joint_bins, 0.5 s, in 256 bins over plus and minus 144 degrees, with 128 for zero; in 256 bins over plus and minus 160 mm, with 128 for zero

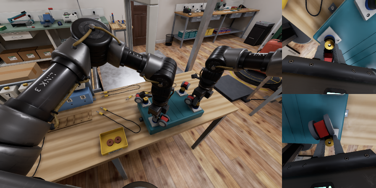R joints 106 22 -122 80 -66 19 -77, 608 -241 110, 0 0 -100, 71 -71 0, 24. L joints 106 -4 -112 96 -65 14 72, 468 -16 109, 0 0 -100, 89 -46 0, 26. Torso joints 703. Base. Camera 131 13 602, 70 11 -70, 16 -99 0

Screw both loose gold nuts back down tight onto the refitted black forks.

125 130 134 127 123 125 180 0 132 127 122 130 136 130 77 0 128 128 128 128
